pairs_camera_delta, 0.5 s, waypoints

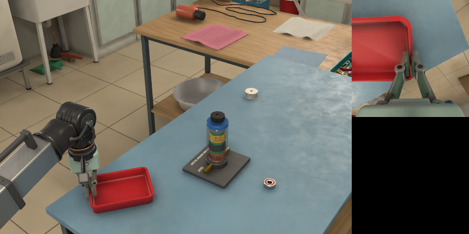R -226 195 1127, 4 84 54, -97 16 -17, 2. Base. Camera 788, -4 -84 -54

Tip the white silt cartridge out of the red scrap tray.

position x=-22 y=-9 z=+16 grip=-2 | base forward=+0 left=+0 turn_left=+0.0
